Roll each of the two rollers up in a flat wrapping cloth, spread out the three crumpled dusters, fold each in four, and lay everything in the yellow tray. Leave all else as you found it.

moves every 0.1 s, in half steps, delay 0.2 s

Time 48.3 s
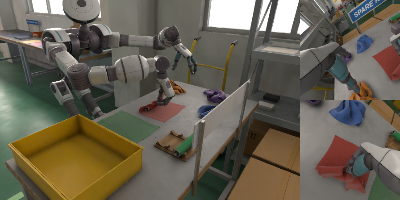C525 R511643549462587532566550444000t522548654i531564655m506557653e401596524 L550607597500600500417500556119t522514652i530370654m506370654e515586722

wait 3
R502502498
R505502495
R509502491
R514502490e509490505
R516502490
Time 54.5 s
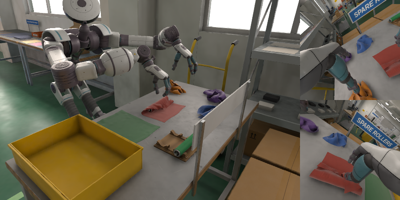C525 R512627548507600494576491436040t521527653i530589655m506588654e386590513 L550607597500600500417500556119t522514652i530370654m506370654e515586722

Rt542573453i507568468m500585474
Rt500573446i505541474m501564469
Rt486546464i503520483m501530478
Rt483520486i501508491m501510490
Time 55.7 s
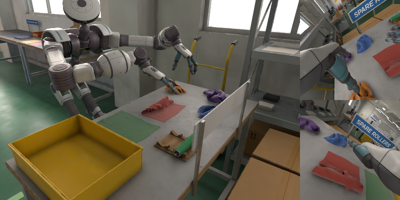C525 R509629550512599491577485437032t574627592i537671627m507690626e382593512 L550607597500600500417500556119t522514652i530370654m506370654e515586722

R446540543482494481500t498501500e464540495
R454534538486496484500i500499500e472534496
R468526528491496489500i501504495e480524497
R479516519495496493500t501500500e486514498
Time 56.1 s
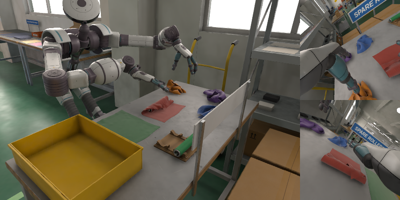C525 R497637560529593479575464445034t576627592i537674624m507690626e374600510 L550607597500600500417500556119t522514652i530370654m506370654e515586722

R491508509497498495500t501500500
Ri500499500
Ri500499500
Rt498501500i500499500
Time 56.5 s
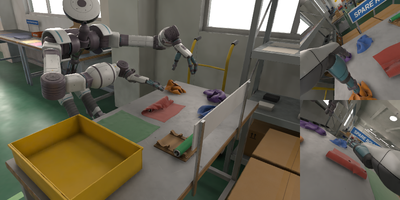C525 R493641564536590475573456448035t576627592i537674623m507690626e370604509 L550607597500600500417500556119t522514652i530370654m506370654e515586722

R500502500t497501500i501506492
R502512498502500498500t498501500
R505526497505500497500
R509540495507500493500t499500500
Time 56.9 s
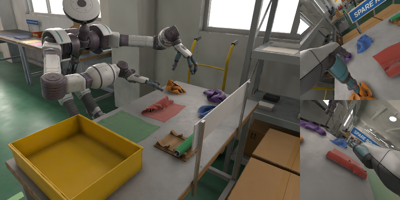C525 R493641564536590475573456448032t575627592i537670628m507690626e370604509 L550607597500600500417500556119t522514652i530370654m506370654e515586722

R511552495510500489500t501500500e483534506
R513560494512500487500t499500500i500499500e479538505
R513564492512500487500i500504495e479542507
R513558494512500487500e481542509
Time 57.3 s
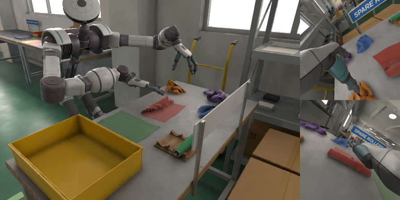C525 R494647563539589478572455447033t573628592i537674624m507690626e368609510 L550607597500600500417500556119t522514652i530370654m506370654e515586722

R511548495510500489500e484536510
R508536497507500493500i500499500e489526509
R504526499505500495500i500499500e493518505
Ri500499500
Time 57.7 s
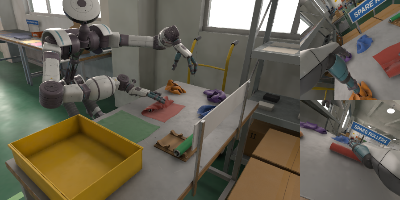C525 R498660562547587486568454442034t572628592i537675623m507690626e364617511 L550607597500600500417500556119t522514652i530370654m506370654e515586722

R500504500i501506492
Ri501507492
Ri501507491
Ri500504495
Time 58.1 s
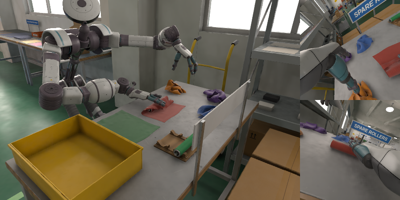C525 R498663562549586488566454441032t572628592i537671627m507690626e363620512 L550607597500600500417500556119t522514652i530370654m506370654e515586722

R500500500i500500499
R500502500i500499500
R500506500i500499500
R500508500i500504494
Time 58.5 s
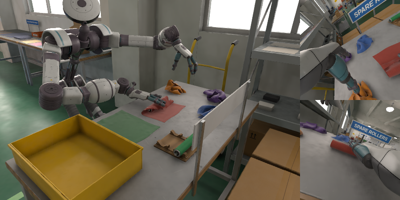C525 R498663562549586488566454441034t572628592i537675623m507690626e363620512 L550607597500600500417500556119t522514652i530370654m506370654e515586722

R500510500i500505493
R500510500i500505492
Ri500501497
Ri500501496
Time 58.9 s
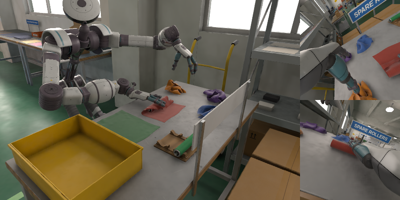C525 R498664562550586488566453441034t572628592i537675623m507690626e363620512 L550607597500600500417500556119t522514652i530370654m506370654e515586722

Ri500502495
Ri500503495
Ri500502499
Ri500499502
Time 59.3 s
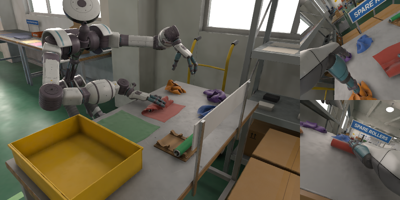C525 R498665562549586488566454441034t572628592i538676620m507690626e363621512 L550607597500600500417500556119t522514652i530370654m506370654e515586722

Ri500498502
R500502500i500499501
R500504500
R500506500m499499500
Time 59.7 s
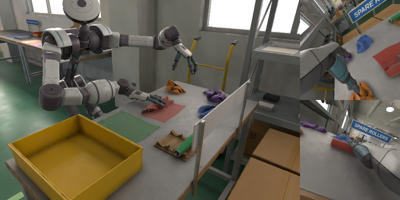C525 R498665562549586488566454441035t572628592i538677619m507690626e363621512 L550607597500600500417500556119t522514652i530370654m506370654e515586722

R500506500m499499501
R500506500
hold
hold
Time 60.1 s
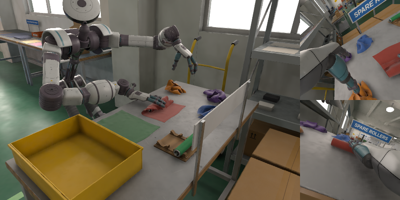C525 R498666562549586487566453441035t572628592i538677619m506691624e363621513 L550607597500600500417500556119t522514652i530370654m506370654e515586722

R498504502m499498503
R493504505
R489504509m499497504
R484504510m499496505
R482504512
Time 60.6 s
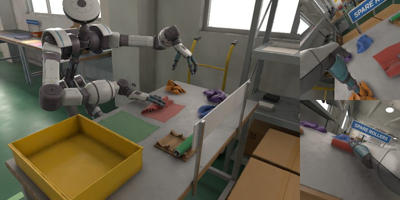C525 R498665563549586487566453442036t572628592i538677619m506692623e362621513 L550607597500600500417500556119t522514652i530370654m506370654e515586722

R482504514m499496505e494500499
R482504514e496498499
R482504514m500495505e494500499
R482506512m500495505e494504501
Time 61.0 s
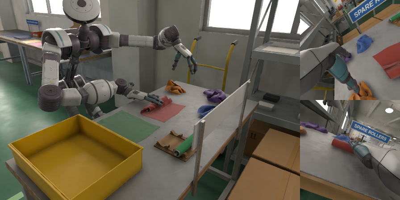C525 R494665565550586487566453442036t572628592i538677619m506691624e361622512 L550607597500600500417500556119t522514652i530370654m506370654e515586722

R486506510e494504501
R489506509e496502499
R493506505
R495506503
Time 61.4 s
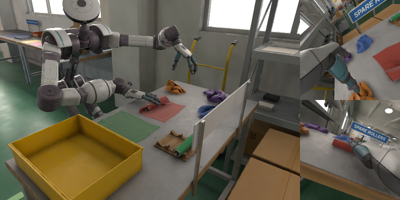C525 R491665567550586487566453442035t572628592i538677619m506689626e360622512 L550607597500600500417500556119t522514652i530370654m506370654e515586722

hold
Rm500496505
hold
hold
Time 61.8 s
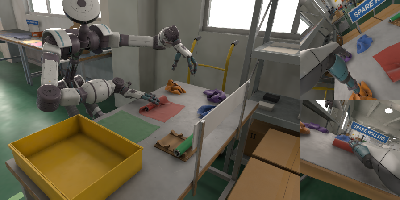C525 R490665568550586487566453442035t572628592i538677619m506690625e359622512 L550607597500600500417500556119t522514652i530370654m506370654e515586722

Rm499495506
R502506500
R504508499m499494507
R509508495
R513508492
R516508488
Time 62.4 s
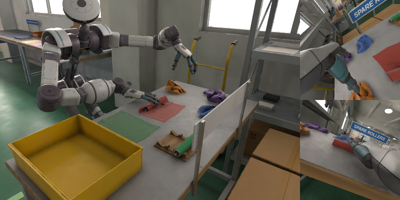C525 R490665568550586487566453442035t572628592i538677619m506690625e360622512 L550607597500600500417500556119t522514652i530370654m506370654e515586722

R520508485
R520508485
R522508485e510492499
R523508483e510492499
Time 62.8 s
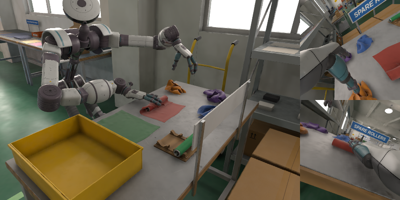C525 R493665566550586487566453442035t572628592i538677619m506689626e361622513 L550607597500600500417500556119t522514652i530370654m506370654e515586722

R523508483e510494501
R521506483e508496501
R520506485m500497503e508496501
R523506483e510498501
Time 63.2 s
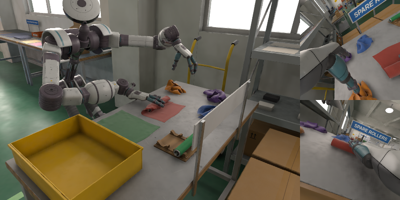C525 R498665563550586487566453442034t572628592i538677619m506688628e363621513 L550607597500600500417500556119t522514652i530370654m506370654e515586722

R523506483m499499501e512498504
R523506483e512498504
R521504483m499500500e508496501
R520504485m499501500e510496501
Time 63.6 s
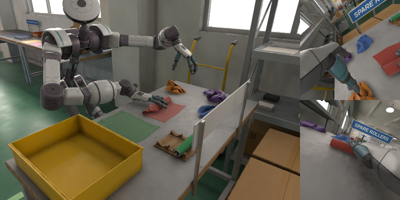C525 R502665560549586487566453442033t572628591i538677619m507687629e365620513 L550607597500600500417500556119t522514652i530370654m506370654e515586722

R523502483m500501499
R523502483t500499502m500500499
R520504485m500500499
R518506488m500501498
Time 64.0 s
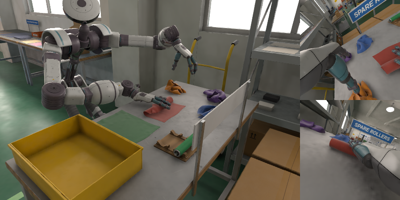C525 R507665556550586487566453441035t572628591i538677619m506690626e366619513 L550607597500600500417500556119t522514652i530370654m506370654e515586722

R513506492
R509506493t499500501m500505493
hold
Rm500506491
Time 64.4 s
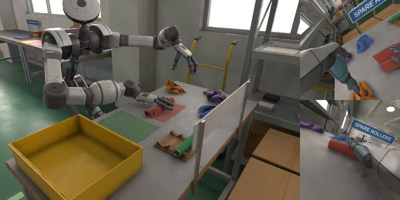C525 R510665554549586488566453441033t573628592i538677619m506686631e368619513 L550607597500600500417500556119t522514652i530370654m506370654e515586722

Rt498500501m501506491
Rm501504494
R500506498t498500501m500503496
Rt498500501
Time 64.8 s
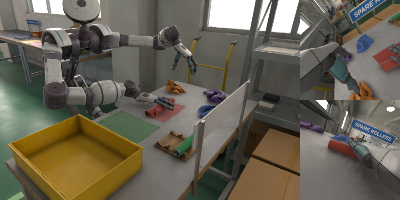C525 R511665554550586488566453441035t574628591i538677619m506688628e368619513 L550607597500600500417500556119t522514652i530370654m506370654e515586722

R502506498m500502497
R507506495t497500502
R511504491
R516504486t497500502m500502497e510492501
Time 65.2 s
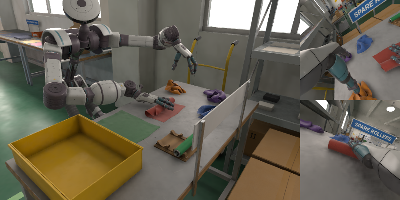C525 R511665554550586488566453441034t572628591i538677619m506688628e368619514 L550607597500600500417500556119t522514652i530370654m506370654e515586722

R521504483m500504495e514490502
R523504481e514492502
R525504481e516496502
R525502479m500503497e514494502
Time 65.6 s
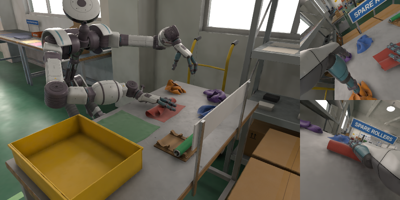C525 R514664551550586488566454441034t571628592i538677619m506688629e370618514 L550607597500600500417500556119t522514652i530370654m506370654e515586722

R525502479t499500501m500503497e516496504
R527502479m500503496e516496504
R527502481t500499500m500501498e516496504
R525500479t501499500e516494504
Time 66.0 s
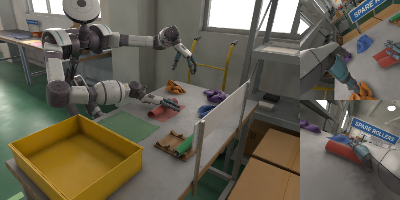C525 R519664547549586488567454441035t571628592i538677619m506691625e372617514 L550607597500600500417500556119t522514652i530370654m506370654e515586722

R525500479e515496506
R527500479t502499500m500502498e515498506
R527498481t501500500m500502498e517496506
R522498485t499501500m500502497e516496504
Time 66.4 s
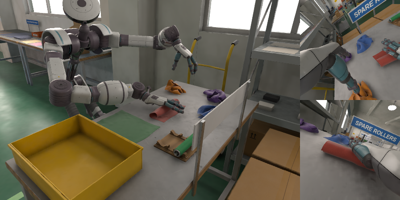C525 R525664543549586488567454441035t571628592i538677619m506688628e376616515 L550607597500600500417500556119t522514652i530370654m506370654e515586722

R518498484t497502499m500502497e512496504
R514500490t496502499e510500503
R509500491m500502497e506500503
Rt496501500e504502503
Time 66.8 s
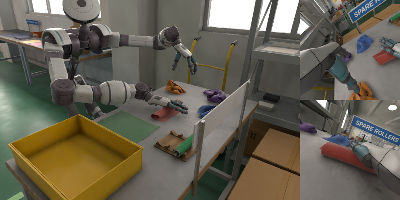C525 R529664540549586488567454441034t570629592i538677619m506689628e379615516 L550607597500600500417500556119t522514652i530370654m506370654e515586722

R502502498t496501500
hold
Rt498501500m500503496
R500500500
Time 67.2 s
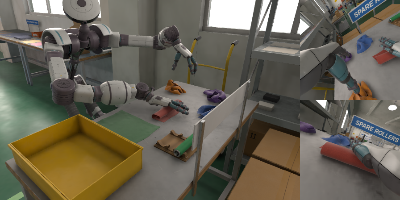C525 R530664540549586488567454441032t567630591i538677619m506687630e379615516 L550607597500600500417500556119t522514652i530370654m506370654e515586722

R500490500
R498480500t499500500
R489470507t502499501
R477468517t504499500e487484488
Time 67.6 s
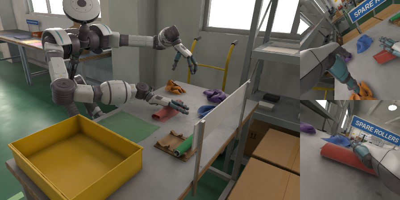C525 R530662540549586488567454441031t565630591i538677619m506686630e379614516 L550607597500600500417500556119t522514652i530370654m506370654e515586722

R464478527t504499500e482490487
R455490534t504499500e475498489
R450498538t503499500e473502490
R451498536e473504492
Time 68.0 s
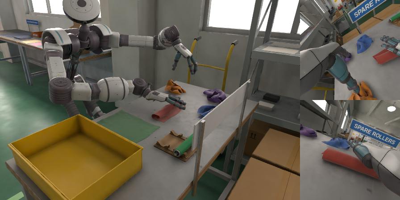C525 R524657544549586488566454441032t570629592i538677619m506686630e377612514 L550607597500600500417500556119t522514652i530370654m506370654e515586722

R455504532t501499500e476508495
R464510527t499500500e482510498
R477514517t499500500
R491516509t500501500
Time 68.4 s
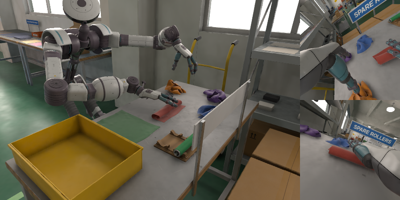C525 R514657551549586488566454441033t572628592i538677619m506686630e371613512 L550607597500600500417500556119t522514652i530370654m506370654e515586722

R497512504
hold
Rt495502500
Rt493503501
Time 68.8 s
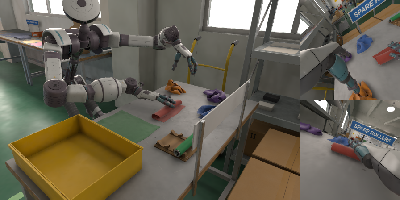C525 R512660552549586488566454441034t575627591i538677619m506686630e369615513 L550607597500600500417500556119t522514652i530370654m506370654e515586722

R500502500
R500510500t497501500
R500518500t494502500
R500522500t496502500
R500520500t502499500
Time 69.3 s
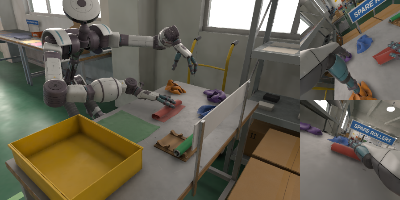C525 R512660552549586488566454441033t573628592i538677619m506686630e369616513 L550607597500600500417500556119t522514652i530370654m506370654e515586722

R500516500t502499500m500503495e502504502
Rt498501500e502500500
R500510500t499500500m499503496
Rt501500500m499503495
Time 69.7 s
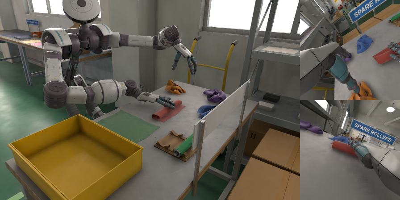C525 R512663552550586487566453442035t573628592i538677619m507690626e369618513 L550607597500600500417500556119t522514652i530370654m506370654e515586722

Rm499502495
R505506495m499501496
R509506491m499501496
R516504486m499500498
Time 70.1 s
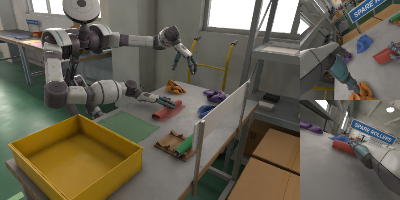C525 R512664552550586487566453442036t572628592i538677619m507692624e369618513 L550607597500600500417500556119t522514652i530370654m506370654e515586722

R518502484m500498503
R523500483m501497505e514492502
R525500481e516492502
R525498481e516494504
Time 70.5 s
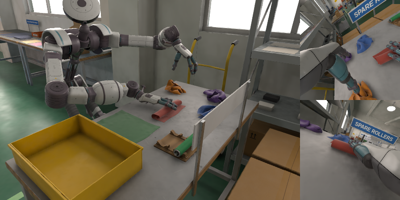C525 R515665551549586488566454441036t573628592i538677619m506692621e371618514 L550607597500600500417500556119t522514652i530370654m506370654e515586722

R525500481e514496504
R525500481e516496504
R525502481e516498504
R525500481e515498506
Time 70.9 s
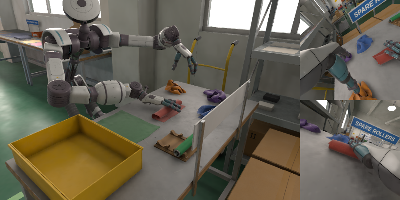C525 R521664546549586488567454441035t573628592i538677619m507689625e374616515 L550607597500600500417500556119t522514652i530370654m506370654e515586722

R525502481e515498506
R525502481e517498506
R525502481e519498507
R527502479e517496506
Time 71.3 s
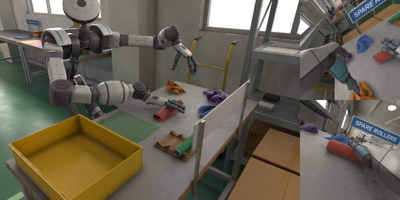C525 R526664542549586488566454441034t573628591i538677619m507689626e377615515 L550607597500600500417500556119t522514652i530370654m506370654e515586722

R527502481t500499501e517496506
R523502483e515496506
R518502486t500499501e515500506
R514502490e510498503
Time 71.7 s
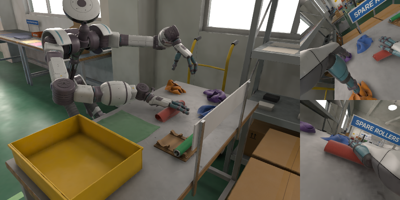C525 R531664539549586488567454441034t572628591i538677619m507689626e380614517 L550607597500600500417500556119t522514652i530370654m506370654e515586722

R509502493
R507502495
hold
hold
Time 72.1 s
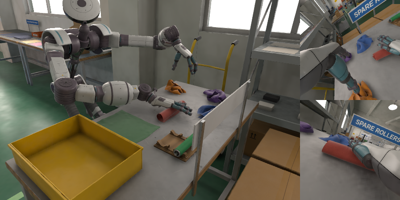C525 R534664536549586488567454441035t572628592i538677619m507689626e382614517 L550607597500600500417500556119t522514652i530370654m506370654e515586722

hold
R502502498
R507504495
R511504491
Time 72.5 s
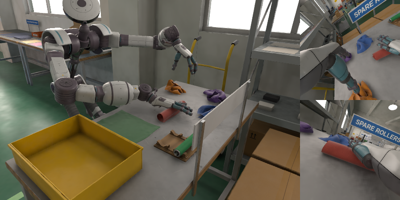C525 R535664536549586488567454441035t572628592i538677619m507689626e382614517 L550607597500600500417500556119t522514652i530370654m506370654e515586722

R516504488
R518506486
R518506486
R516508488
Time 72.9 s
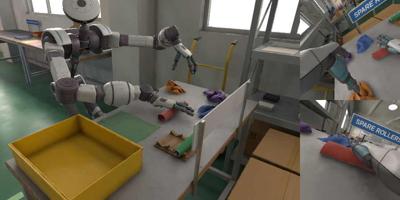C525 R537664535549586488566454441035t572628592i538677619m507689626e383614518 L550607597500600500417500556119t522514652i530370654m506370654e515586722

R516508490e513498506
R511508491e512496504
R509510493
hold
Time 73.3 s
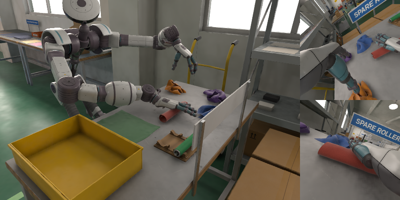C525 R540664532549586489567454441035t572628592i538677619m507689626e385613519 L550607597500600500417500556119t522514652i530370654m506370654e515586722

hold
Rt500500499
hold
R502508500
R500496500t499501500
R500480500t497501500
